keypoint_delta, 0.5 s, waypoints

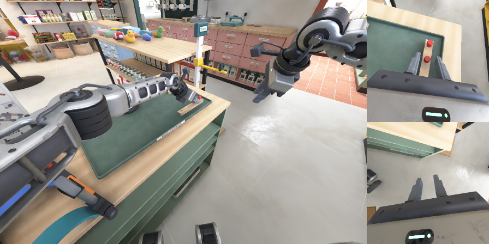R 257 231 379, -5 92 39, 32 -35 88, 29. L 53 355 544, 51 70 50, 71 -1 -71, 38. Base. Head -7 43. Camera 405, 0 69 73, 100 0 0

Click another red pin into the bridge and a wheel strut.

R492506517484501491493497508 L500500500473500527527500473 B500500500
